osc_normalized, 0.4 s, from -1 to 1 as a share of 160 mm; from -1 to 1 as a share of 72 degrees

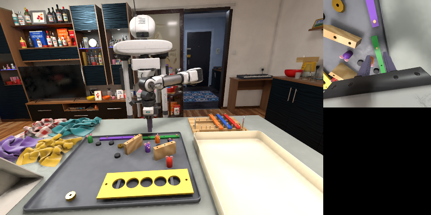R 650 -59 71, 0 -1 -100, -98 22 0, 35. Base. Camera 1324 -146 411, -92 21 -33, 23 97 -4

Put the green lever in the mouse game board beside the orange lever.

[-0.004, -0.006, -0.230, 0.001, 0.000, 0.007, 0.36, 0.000, 0.000, 0.000]
